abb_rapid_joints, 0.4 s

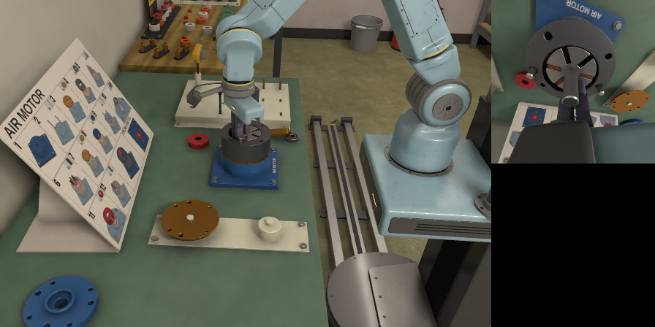R joints -6 26 12 109 -21 52 157, 511 126 90, 1 0 -100, -52 85 0, 4. Torso joints 482. Base. Camera 447 932 574, 4 -81 -58, -100 -7 2
MoveAbsJ [-6.1,25.8,12.5,109.2,-21.5,52.5,157.4], vmax, fine, tool0;
g_MoveTo 3.6;
Set_torso [482.1];
Set_base [0.0,0.0,0.0];

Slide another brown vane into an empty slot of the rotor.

g_MoveTo 18.9;
Set_base [0.0,-0.2,0.0];
